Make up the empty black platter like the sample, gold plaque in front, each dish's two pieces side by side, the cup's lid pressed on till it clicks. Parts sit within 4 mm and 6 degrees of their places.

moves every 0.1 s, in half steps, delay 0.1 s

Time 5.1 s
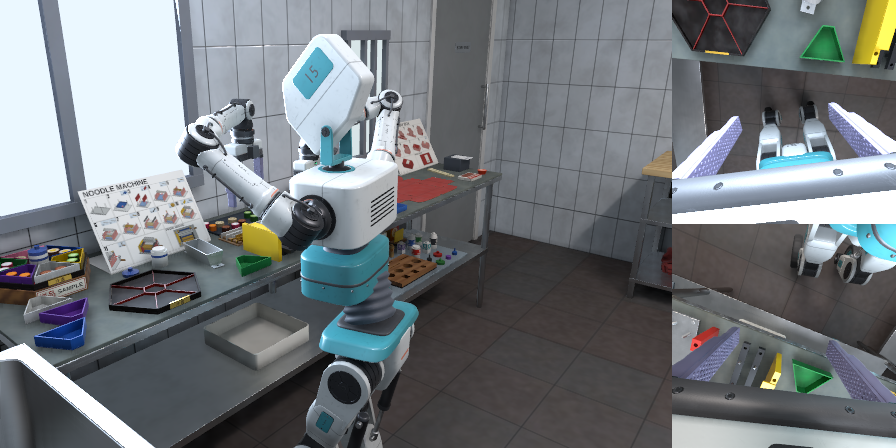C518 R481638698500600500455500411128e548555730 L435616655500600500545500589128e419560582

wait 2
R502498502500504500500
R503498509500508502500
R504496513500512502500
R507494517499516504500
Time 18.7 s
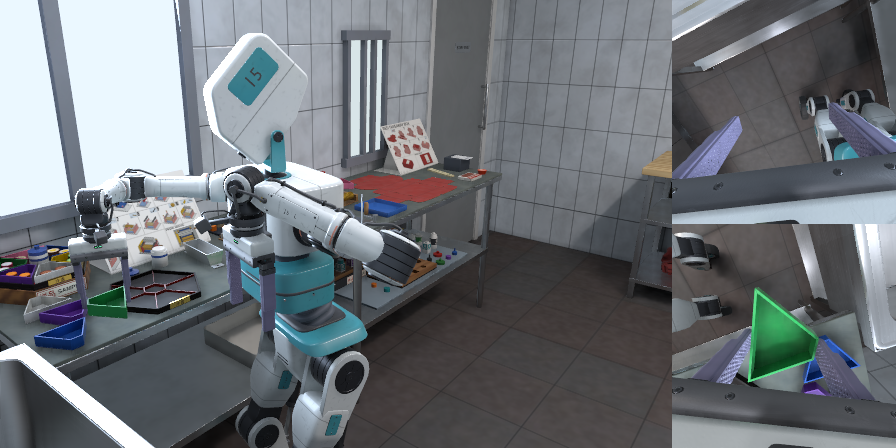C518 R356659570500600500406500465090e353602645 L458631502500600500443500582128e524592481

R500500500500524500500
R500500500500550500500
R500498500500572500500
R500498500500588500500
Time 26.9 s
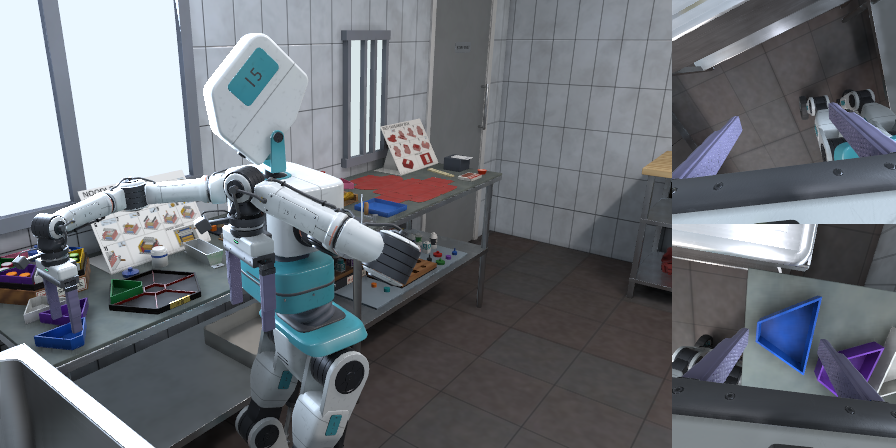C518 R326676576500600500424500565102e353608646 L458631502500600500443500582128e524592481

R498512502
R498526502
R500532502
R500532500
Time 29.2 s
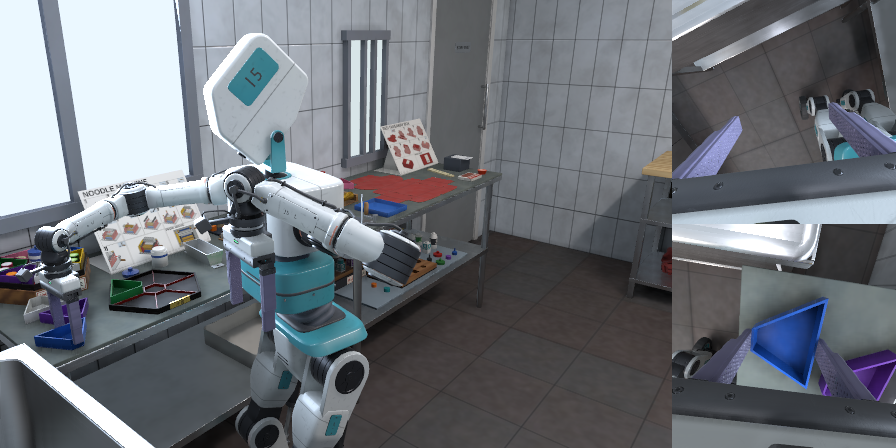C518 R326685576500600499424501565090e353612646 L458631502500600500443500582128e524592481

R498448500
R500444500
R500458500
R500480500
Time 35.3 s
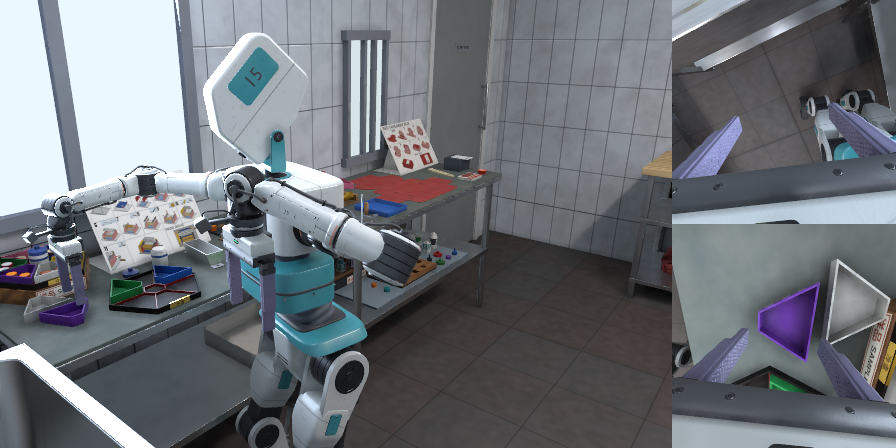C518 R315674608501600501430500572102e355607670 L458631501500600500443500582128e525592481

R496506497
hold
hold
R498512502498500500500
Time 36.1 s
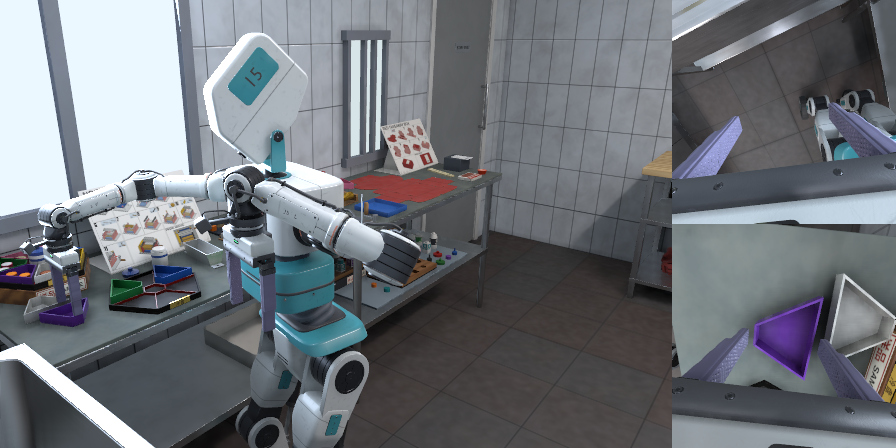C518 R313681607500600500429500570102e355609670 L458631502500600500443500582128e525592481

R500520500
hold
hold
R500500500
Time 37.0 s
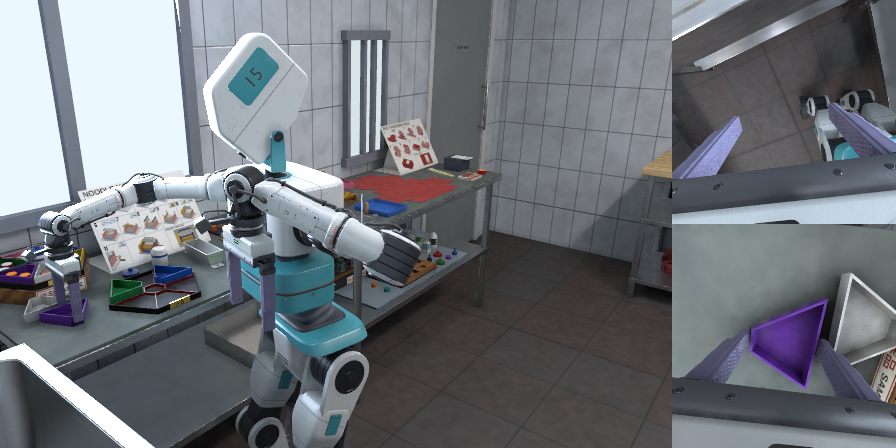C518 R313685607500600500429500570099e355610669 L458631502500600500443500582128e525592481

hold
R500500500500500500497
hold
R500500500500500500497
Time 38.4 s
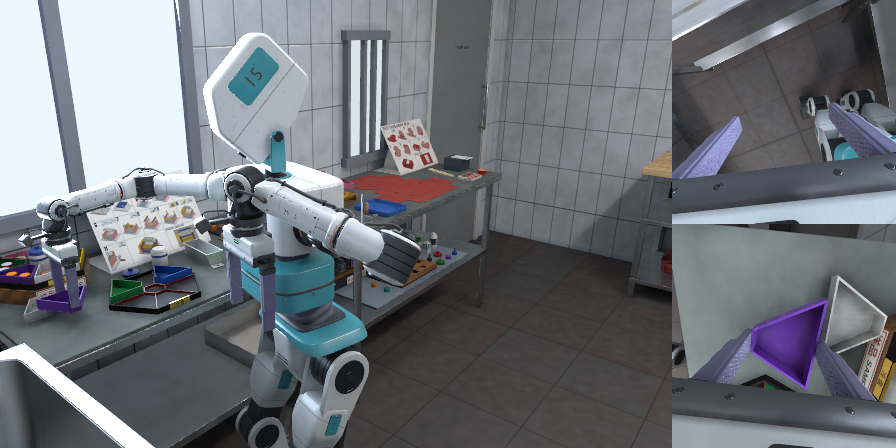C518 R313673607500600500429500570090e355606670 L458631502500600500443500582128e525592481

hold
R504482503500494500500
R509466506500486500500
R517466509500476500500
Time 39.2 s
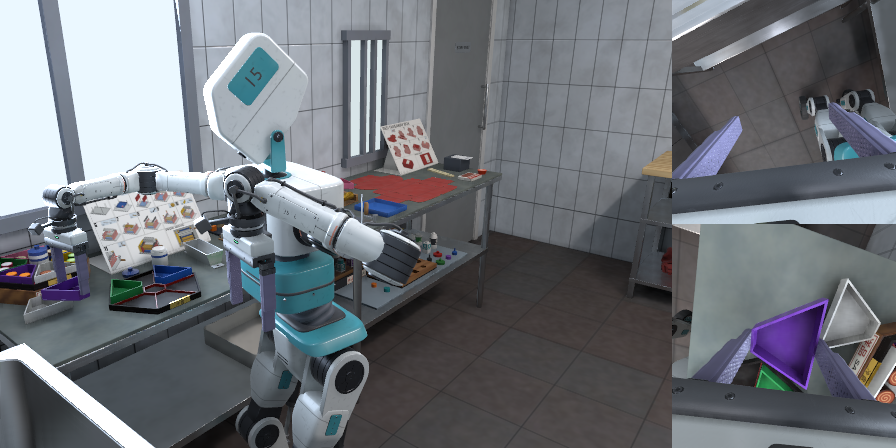C518 R319666610499600499412500547090e356604676 L458631502500600500443500582128e525592481

R528500513500462498500
R526500514500462500500
R526500514500462500500
R526498514500462500500
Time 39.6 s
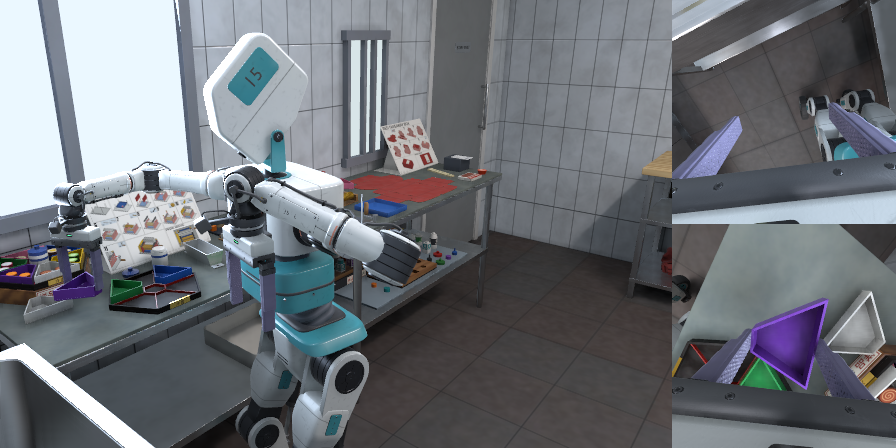C518 R325666613500600499402500520090e358604681 L458631502500600500443500582128e525592481

R526498512500462498500
R526500514500464498500e509494518
R528500515500464500500
R528498515500462500500
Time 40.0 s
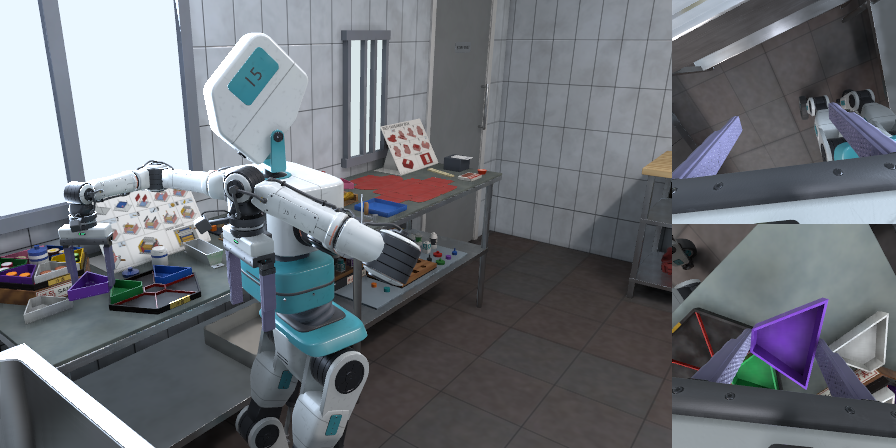C518 R330666616500600499400500491090e360604686 L458631501500600500443500582128e525592481

R526498512500462500500
R526500512500462500500
R526500514502462498500
R526500514502464498500
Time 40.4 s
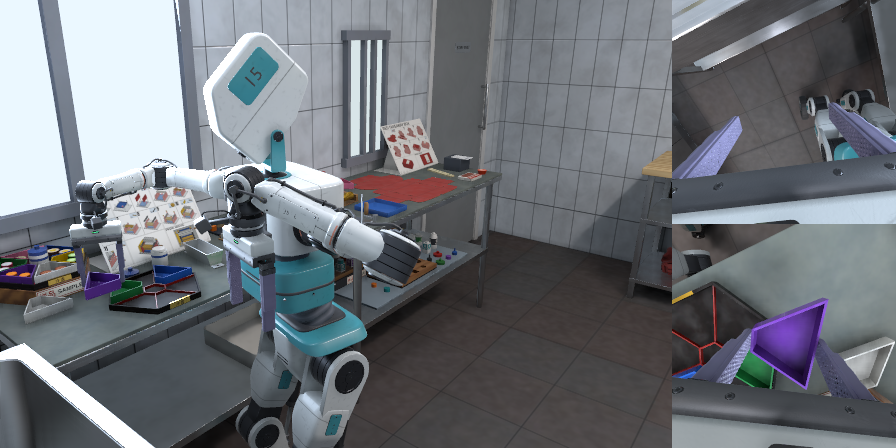C518 R336666619500600499407500462090e362604690 L458631502500600500443500582128e525592481

R526500512500464500500
R528498513500462500500
R528498515500462500500
R526500514500462498500
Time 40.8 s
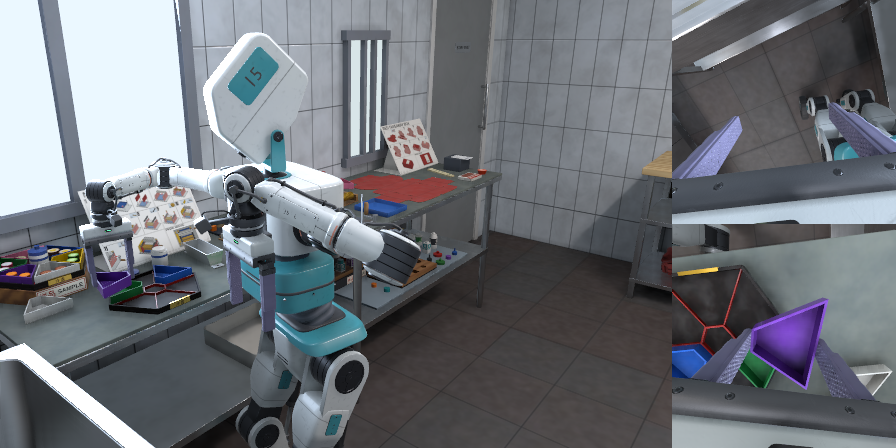C518 R342666622500600500422500437090e365604694 L458631502500600500443500582128e525592481

R526500512500462498500
R526500512500464500500
R526500514500464500500
R526500514500462500500
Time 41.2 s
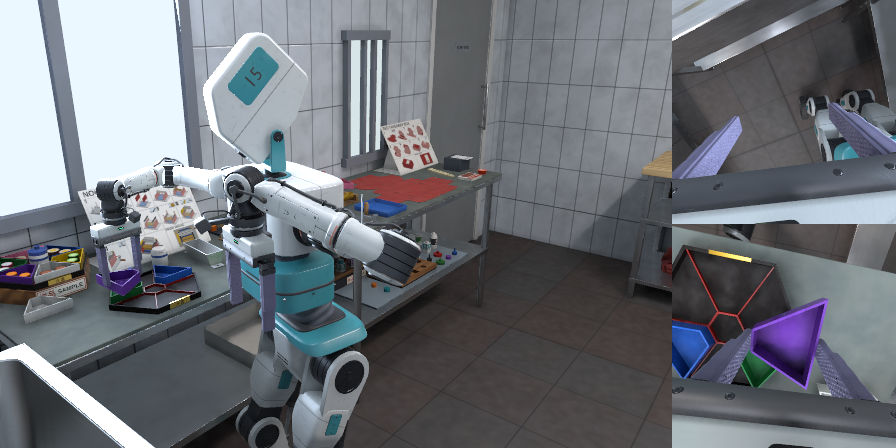C518 R348666625500600500443500418090e367605698 L458631502500600500443500582128e525592481

R526502514500462500500
R526508514500462500500
R526514512500464498500
R521524509500472498500
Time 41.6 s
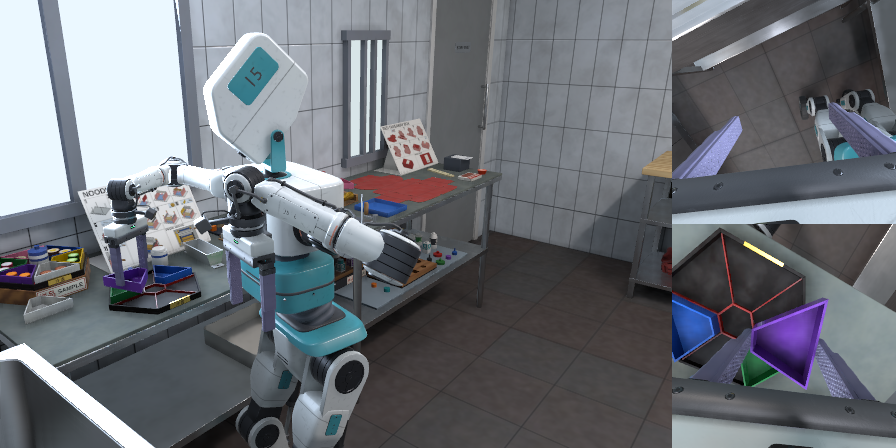C518 R354668628500600500469500405090e370605702 L458631502500600500443500582128e525592481

R513530506500482500500
R506520503500492500500
hold
hold
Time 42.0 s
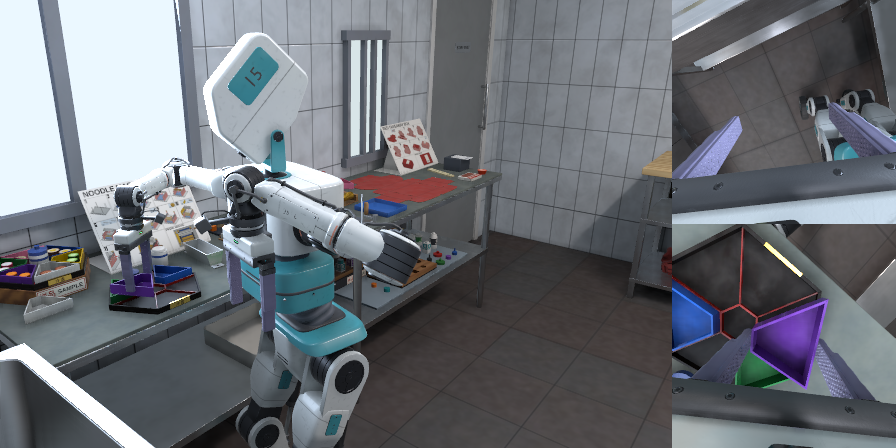C518 R356673630500600500481500402090e371606703 L458631502500600500443500582128e525592481

R500520502
R500540502
R500548502500498502500
R500544500
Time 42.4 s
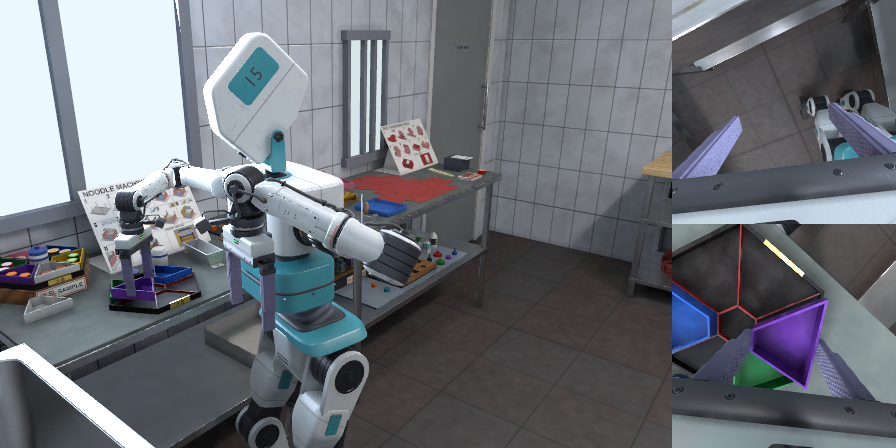C518 R356678630500600500481500402090e371608703 L458631502500600500443500582128e525592481

R502530500
R500512500500500500508
R500504500
hold
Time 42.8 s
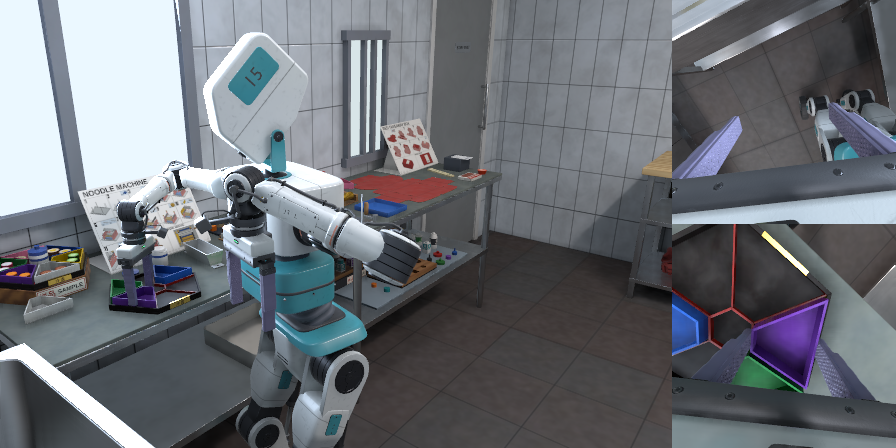C518 R356683630500600500482500402090e371608703 L458631502500600500443500582128e525592481

hold
hold
hold
R500476500
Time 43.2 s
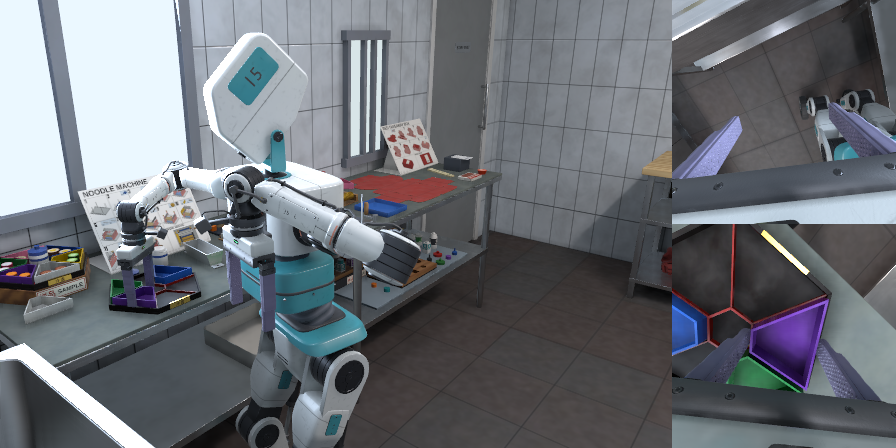C518 R356684630500600500482500402098e371608703 L458631502500600500443500582128e525592481

R496452499500502500500
R485444496500514500500e494484497
R473450492500528500460e488486488
R463466490500536500460e484492483
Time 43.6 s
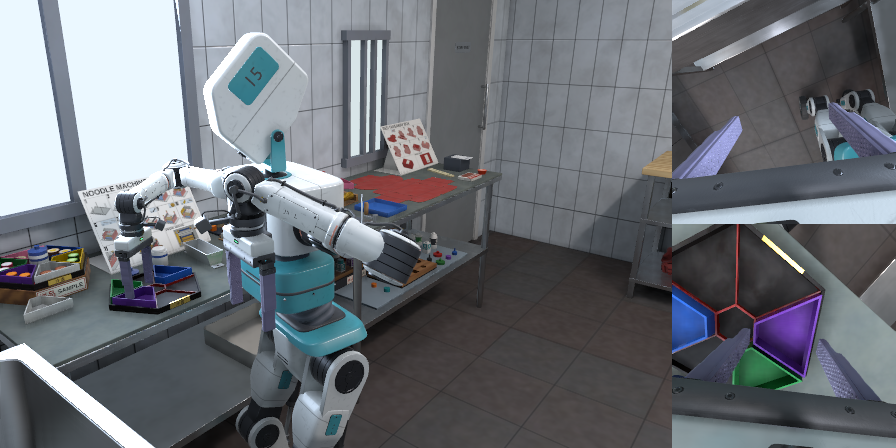C518 R354674629499600500474500403098e371606702 L458631502500600500443500582128e525592481

R461484490500538500460e486496484
R461494490500538500500
R461498490500538500500
R461500490500538500500
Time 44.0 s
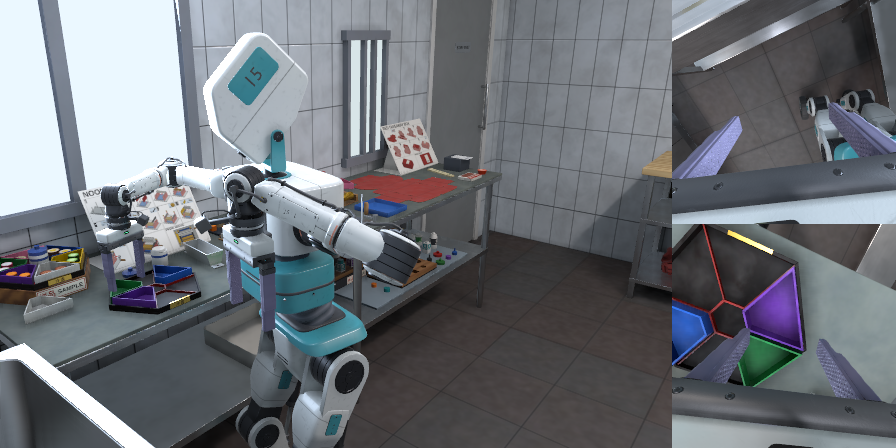C518 R346671627500600500448500415098e367605698 L458631502500600500443500582128e525592481

R461500490500538502460
R461500490500538502460
R461500490500538500460
R461502490500538500460
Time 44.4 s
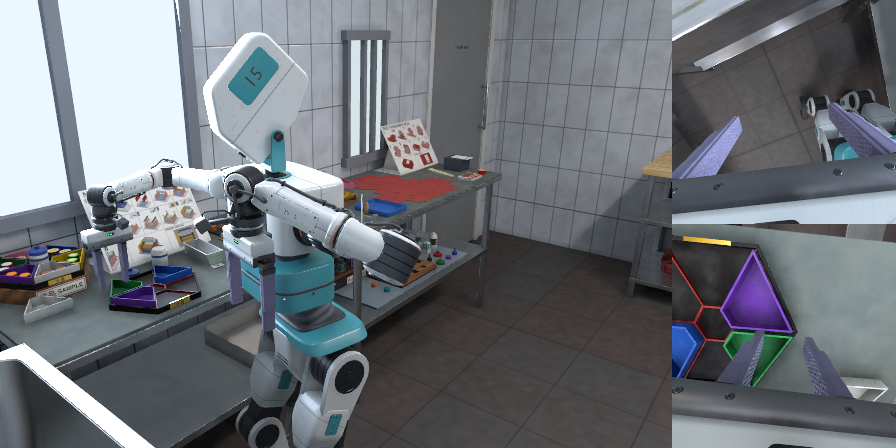C518 R337671625500600500425500434058e364606694 L458631502500600500443500582128e525592481

R461502490500538502460
R461500490500538502481
R461498490500538502500
R459498489500538502500e487494478
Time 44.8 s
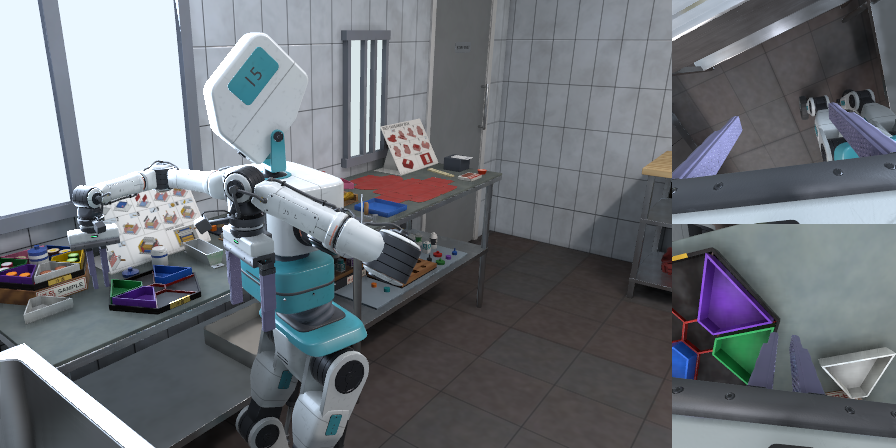C518 R329671622500600500409500458018e362606689 L458631502500600500443500582128e525592481

R459500489500536500500e486494475
R461500490500538500500e488496476
R461500490500538502500
R461500490500538502500
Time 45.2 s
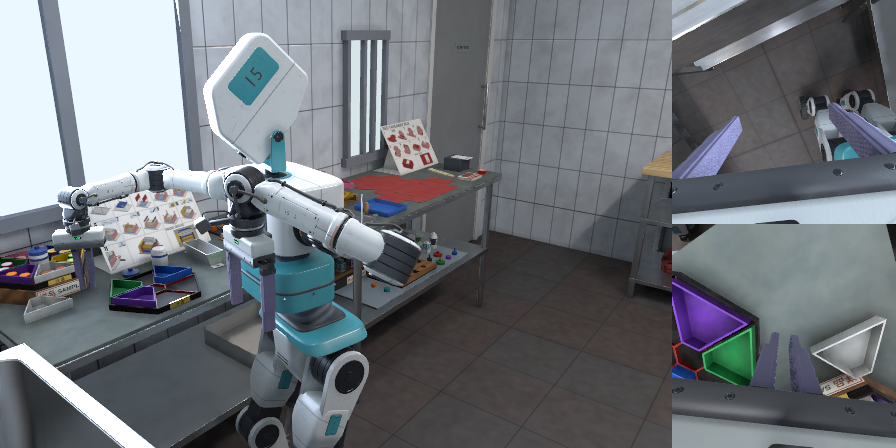C518 R320671620500600500401500486016e359605683 L458631501500600500443500582128e525592481

R461500490500538500500
R461500490500538500500
R461500490500538502500
R461500490500538502500
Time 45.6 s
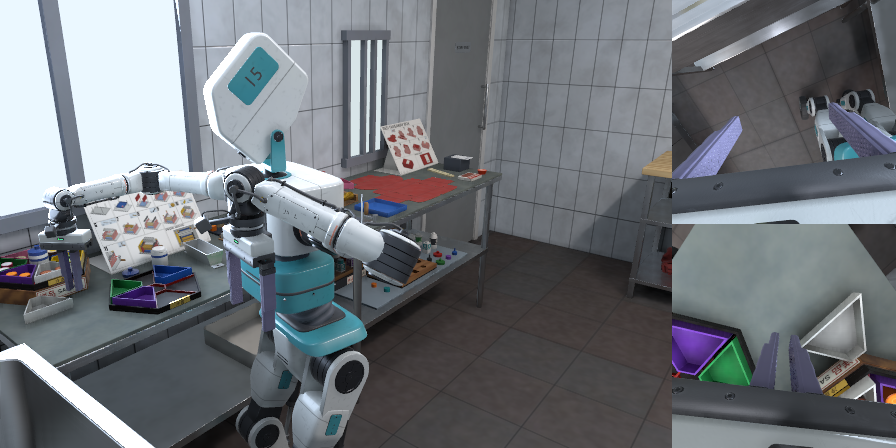C518 R311671618501600500401501515016e356605676 L458631501500600500443500582128e525592481

R461500490500538502500
R461500490500536502500
R461502490500536502500
R461506490500538500500
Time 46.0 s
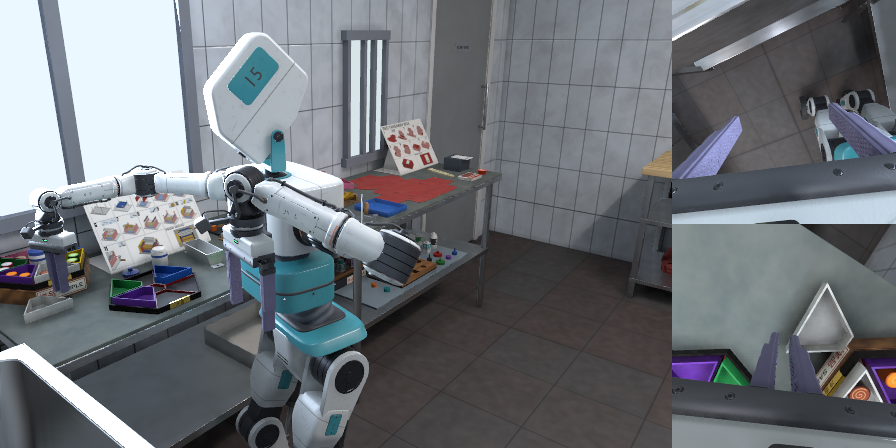C518 R303671615500600500410500543016e354605669 L458631502500600500443500582128e525592481

R461514490500536500500
R469522491502528502500
R481526495502520502500
R490518498
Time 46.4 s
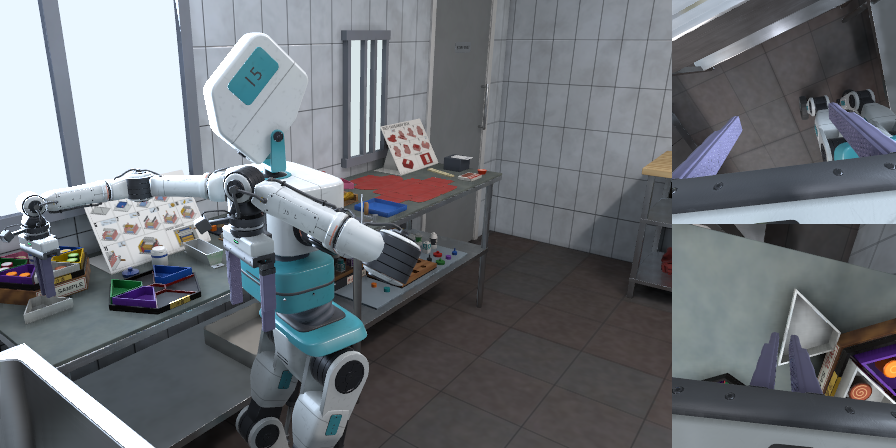C518 R296674613500600500423500563016e353607661 L458631501500600500443500582128e525592481

hold
R500500500
hold
R500502500
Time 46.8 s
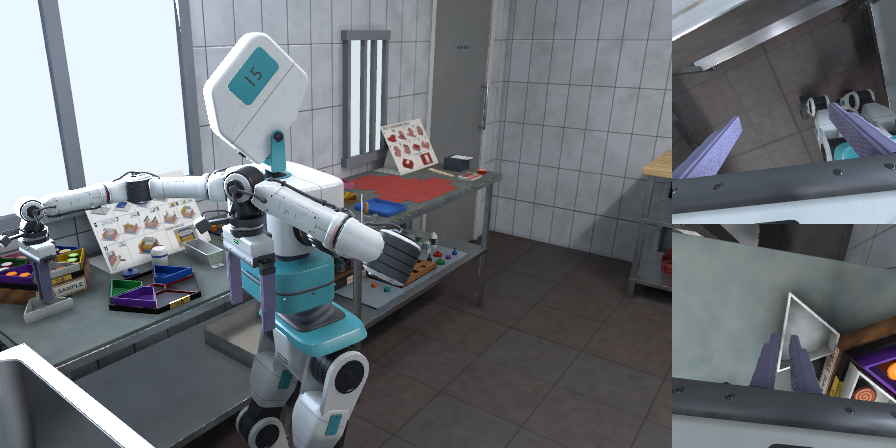C518 R295676613500600500424500565016e353607661 L458631502500600500443500582128e525592481

R500514500
R502526500
R502534500
R500534500
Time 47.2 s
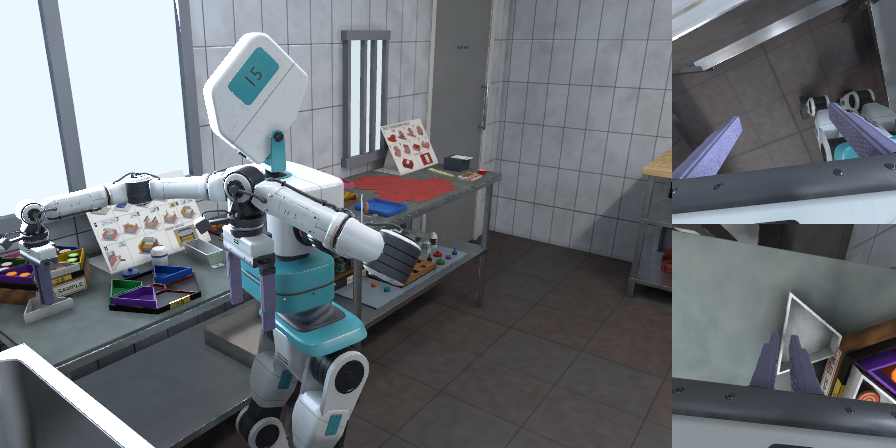C518 R295680613500600500424500565016e353610661 L458631502500600500443500582128e525592481

R500528500498502500500
R500522500
R500510500500500500500
hold
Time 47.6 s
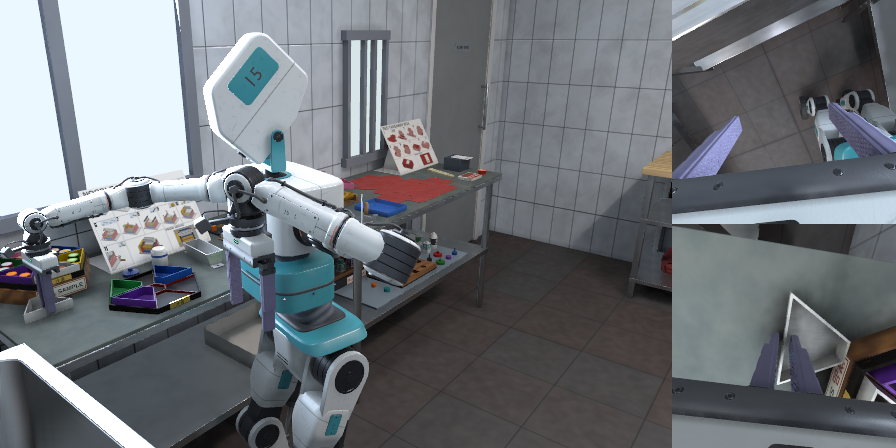C518 R295686613500600500425500566016e353612660 L458631502500600500443500582128e525592481

R500500500
R500500500500500500495
hold
hold
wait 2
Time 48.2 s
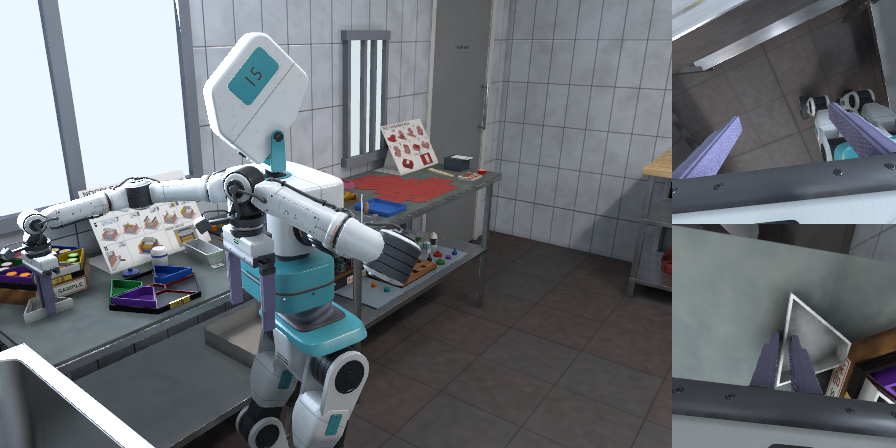C518 R295686613500600500424500566011e353612660 L458631502500600500443500582128e525592481

R500500500500500500497
hold
R500500500500500500497
hold
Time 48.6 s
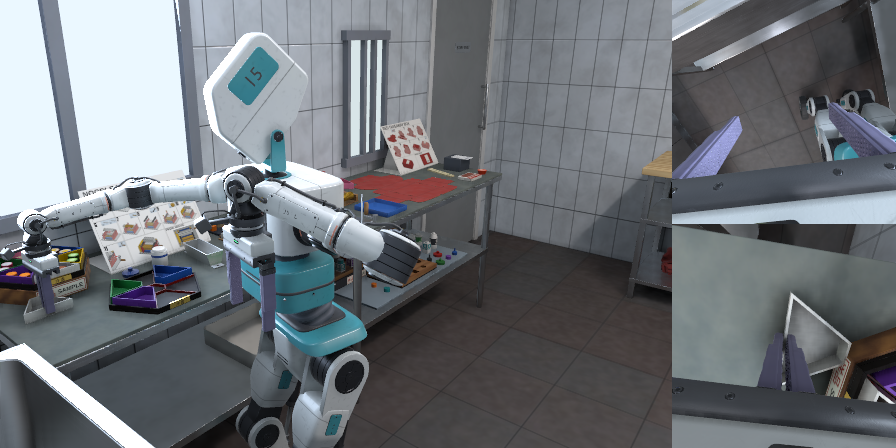C518 R295686613500600500424500566003e353612660 L458631502500600500443500582128e525592481

hold
R500496500
R500478500
R500456500500500500504
R500444500
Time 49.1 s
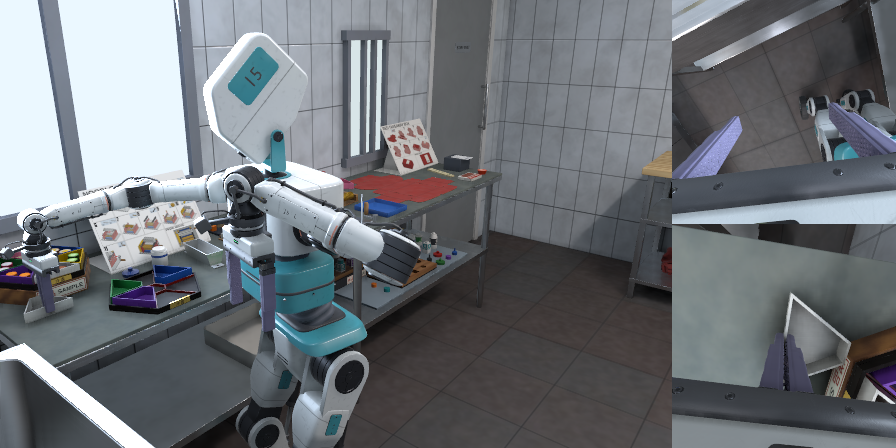C518 R295683613500600500424500566003e353610661 L458631502500600500443500582128e525592481

R500448500
R500468500
hold
hold
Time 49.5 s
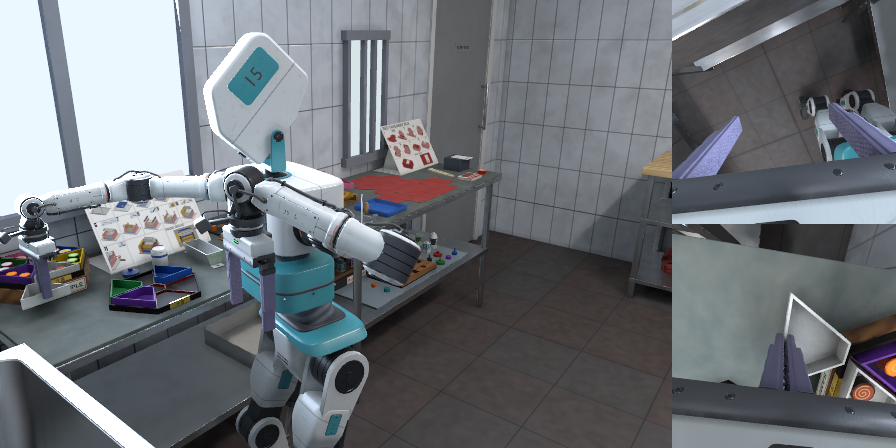C518 R295674613500600500424500566003e353607661 L458631502500600500443500582128e525592481

hold
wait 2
R506482501
R516464501
R540452502
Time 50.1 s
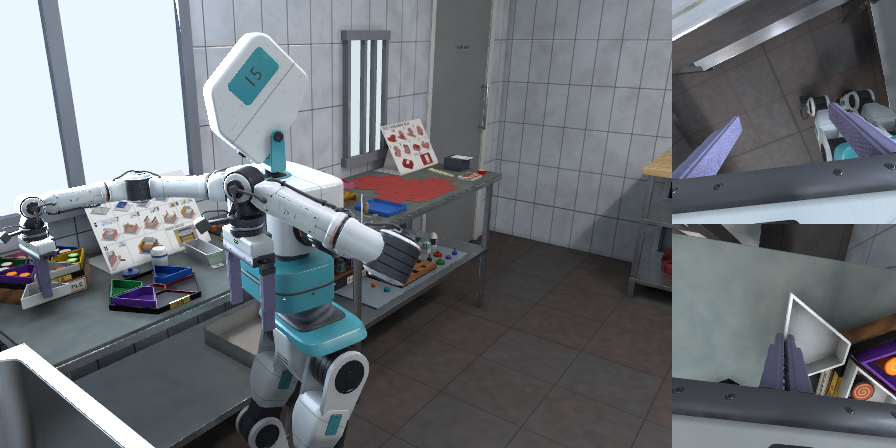C518 R296671613500600500425500566003e353605663 L458631501500600500443500582128e525592481

R568450505
R584456505
R586466506e517486557
R570478505e514486541
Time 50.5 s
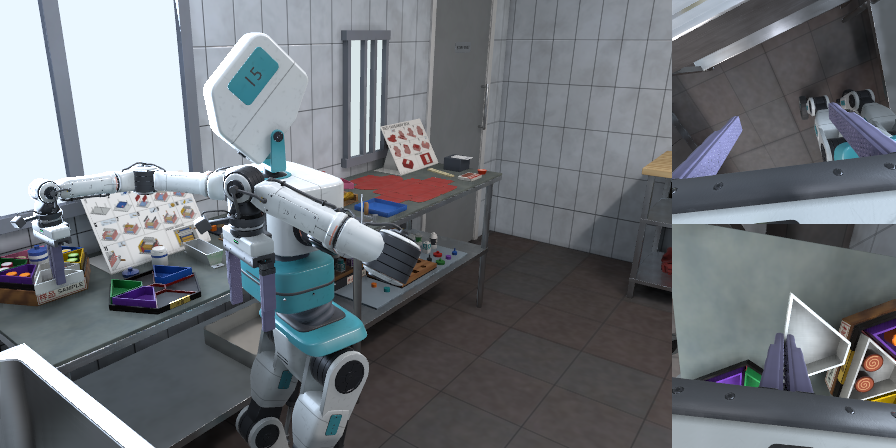C518 R311662614499600500424499565003e356602676 L458631502500600500443500582128e525592481

R550486504
R526492502
R508496499
hold
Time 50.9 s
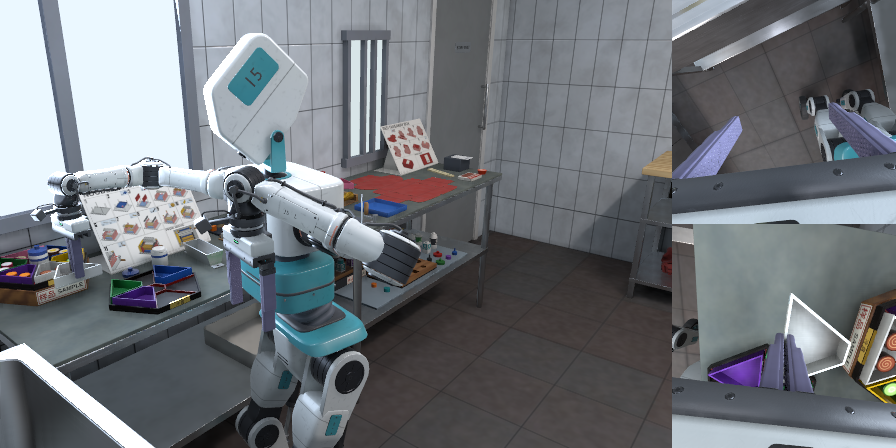C518 R320659615500600500424500566003e358601679 L458631502500600500443500582128e524592481

hold
B498500500
B492500500
B484500500
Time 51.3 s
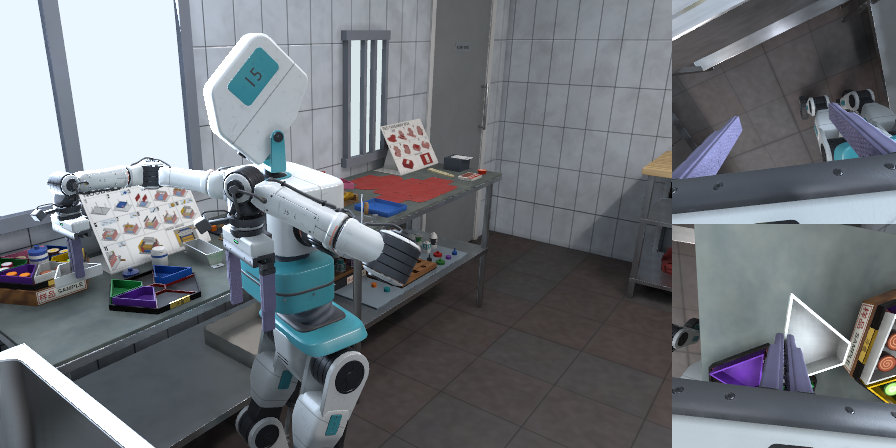C518 R320659615500600500424500566003e359601680 L458631502500600500443500582128e526592482

B475500500
R504498501500500502500 B467500500
R502498500 B459500500
B453500499
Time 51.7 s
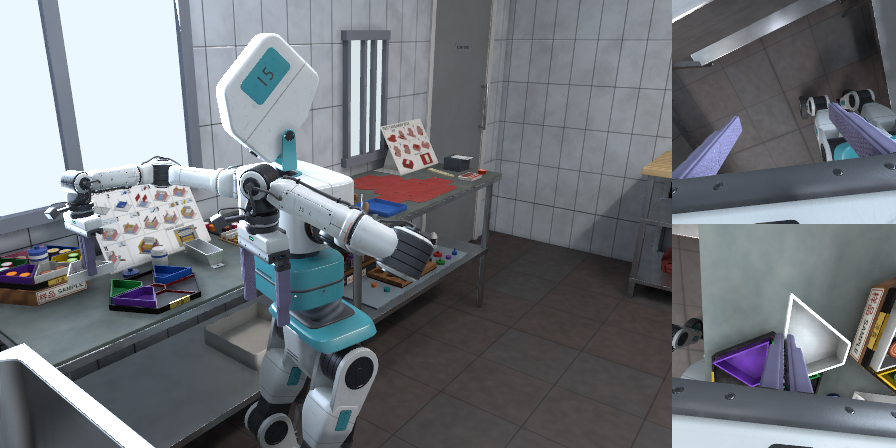C518 R330659622500600500424500565003e370601688 L468631509500600500443500582128e537592490

B447500499
B442500500
B437500500
B434500500
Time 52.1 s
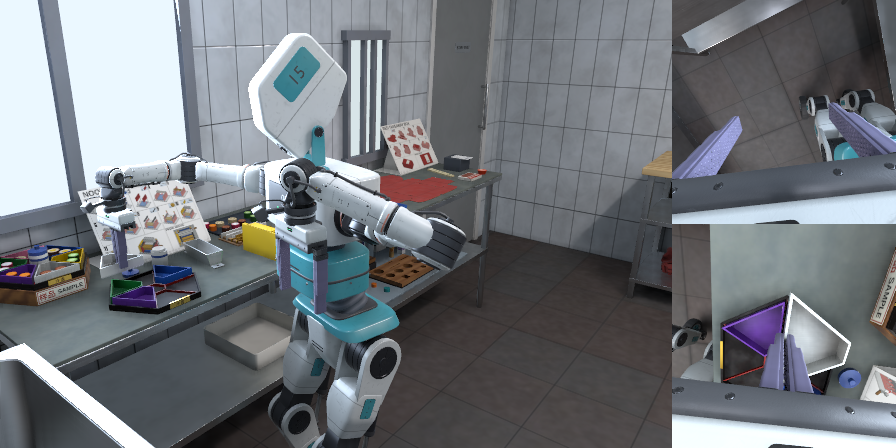C518 R350659636500600500425500566003e391601702 L488631522500600500444500583128e558592504

B432500500
B431500500
B431500499
B432500499
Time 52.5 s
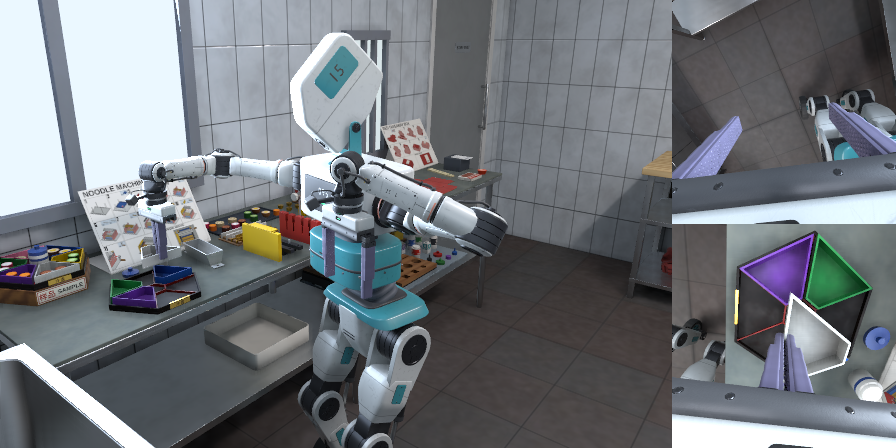C518 R375659653500600500425500566003e416601719 L513631539500600500444500583128e583592521

B434500500
B437500500
B441500500
B446500500
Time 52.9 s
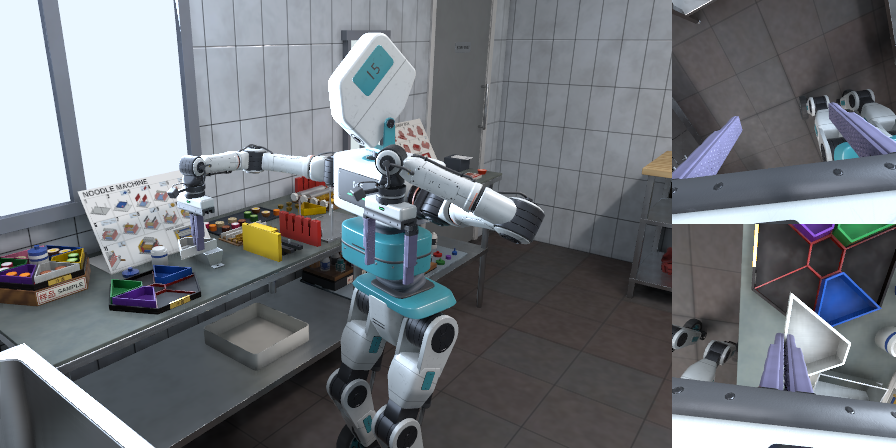C518 R399659669500600500425500566003e439601735 L537631556500600500444500583128e606592537

B451500500
B458500499
B466500499
B474500500
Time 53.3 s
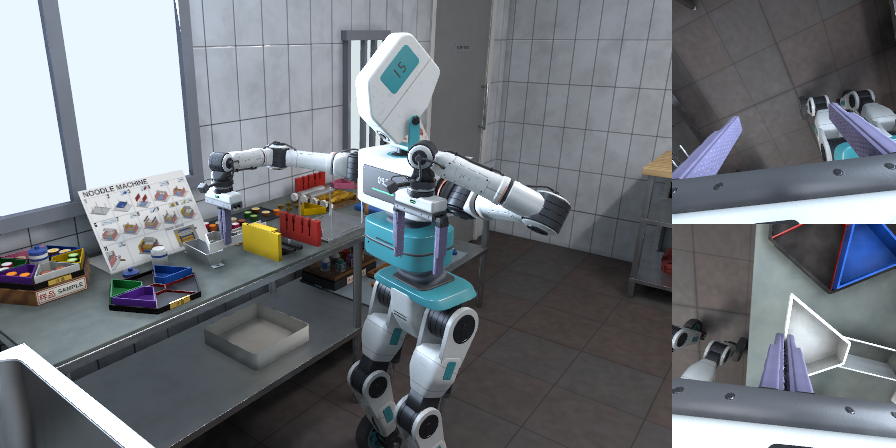C518 R416659681500600500425500566003e455601746 L554631567500600500444500583128e621592547

B481500500
B489500500
B499500499
B510500493
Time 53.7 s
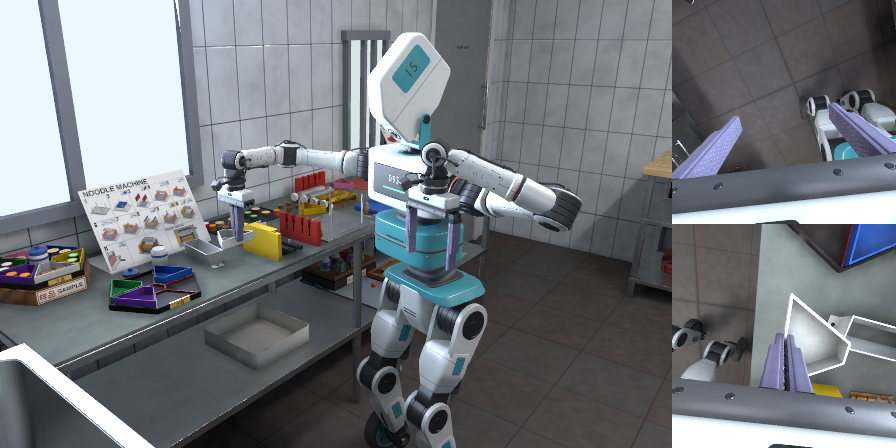C518 R422659685500600500425500566003e459601749 L560631571500600500444500583128e625592550

B521500484
B532499475
R498500502 B542499467
L496500499 B550498461
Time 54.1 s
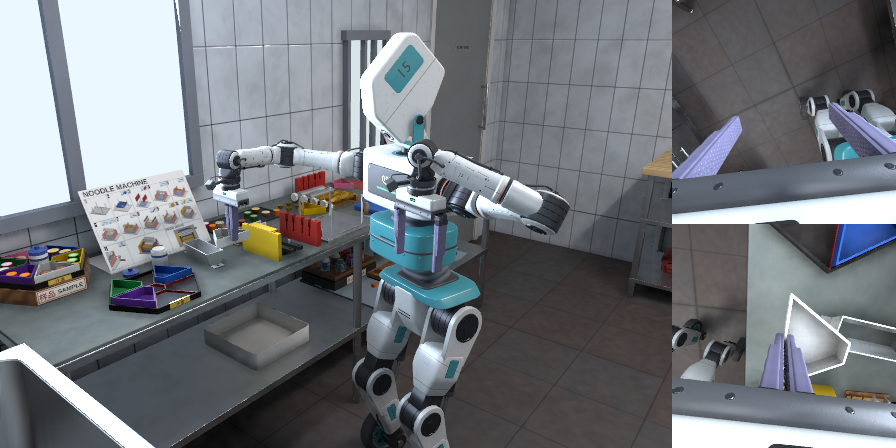C518 R414659688500600500429500570003e454601750 L544631567500600500449500586128e605592540

B556498455
R500502502 B561497451
B565497449
B566497449
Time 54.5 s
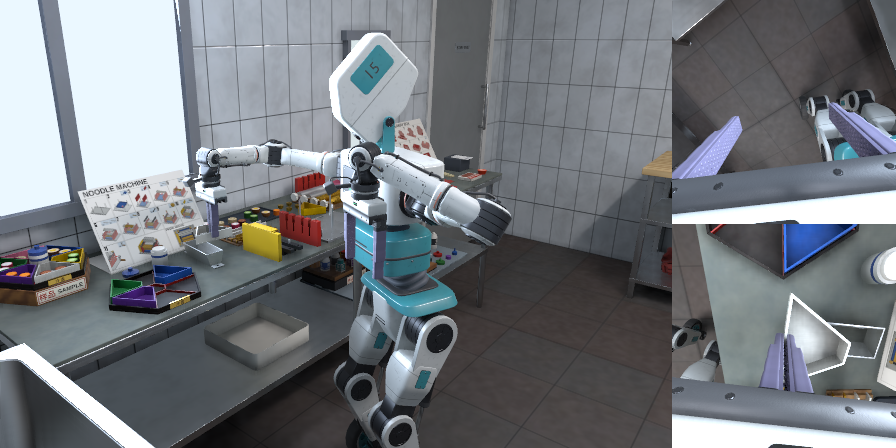C518 R394659698500600500439500579003e443601755 L507631559500600500461500592128e561592524

B564497449
L500500502 B561497451
B556497456
R500498500 B549498462
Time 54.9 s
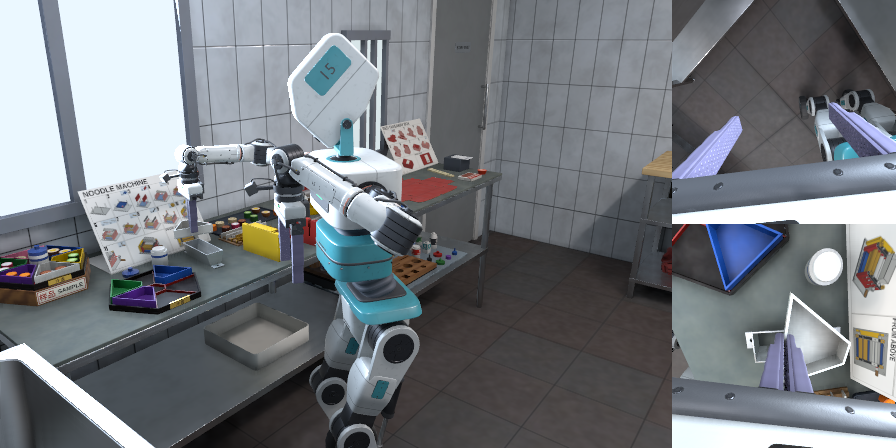C518 R375659712500600500452500588003e432601760 L464631558500600500476500597128e515592514

L502500498 B540499468
B531499475
B520500484
R500498498 L504498501 B509500493
